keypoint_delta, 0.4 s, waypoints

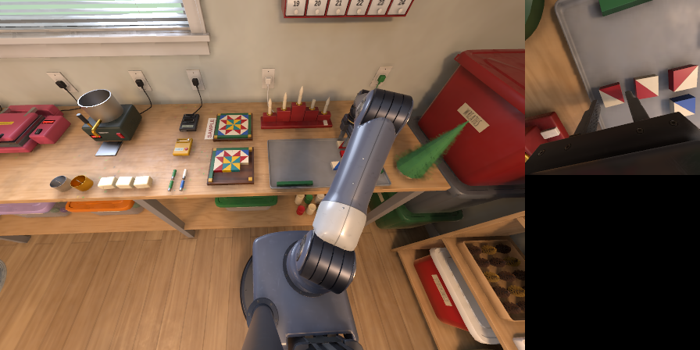R 404 643 617, 0 100 1, 7 1 -100, 48. Base. Camera 687, 0 84 54, 100 0 0

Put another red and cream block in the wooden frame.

R500513500500501499498501499 B500500500
